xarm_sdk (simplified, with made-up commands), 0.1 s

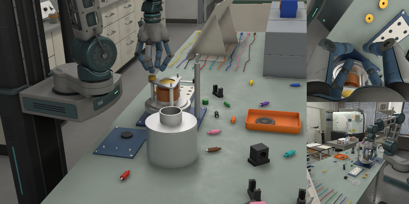R 318 135 134, 0 -1 -100, 100 10 0, 35, tips 0 -27 157, 27 0 157, 0 27 157, -27 0 157. Base. Camera 904 -1099 567, -40 83 -39, 91 42 -4
arm.set_servo_cartesian([318.0, 135.1, 133.8, 179.8, 0.3, 95.7])
arm.set_gripper_position(185)
arm.move_thumb(0.0, -26.6, 157.2)
arm.move_index(27.4, 0.0, 157.1)
arm.move_middle(0.0, 27.4, 157.1)
arm.move_ring(-26.6, 0.0, 157.3)
base.move(0.0, 0.0, 0.0)

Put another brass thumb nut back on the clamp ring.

arm.set_servo_cartesian([309.2, 156.4, 108.8, 180.0, 0.0, 119.7])
arm.set_gripper_position(186)
arm.move_thumb(0.0, -27.1, 157.1)
arm.move_index(27.5, 0.0, 157.1)
arm.move_middle(0.0, 27.5, 157.1)
arm.move_ring(-26.5, 0.0, 157.4)
base.move(0.2, 0.0, 0.0)
